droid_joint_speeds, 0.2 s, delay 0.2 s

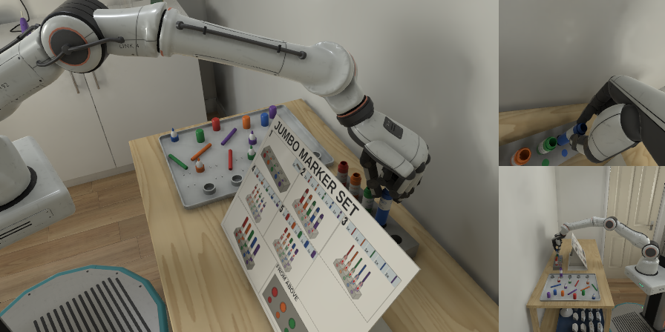R joints 41 55 51 -30 47 17, 686 -579 137, -1 0 -100, 50 -87 0, 7, tips 22 48 176, 22 87 178, 9 64 89, -14 60 80, -31 59 72. Torso joints 496. Base. Camera 130 -900 715, 44 63 -64, 79 -61 -6

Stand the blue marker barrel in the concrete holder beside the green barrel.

[-0.03, -0.20, 0.44, -0.16, -0.45, 0.43, 1.00, 0.000, 0.000, 0.000, 0.000, 0.000, 0.000, 0.000, 0.000, 0.000, 0.000, 0.000, 0.000, 0.000, 0.000, 0.000, 0.000, 0.000, 0.000, 0.00]
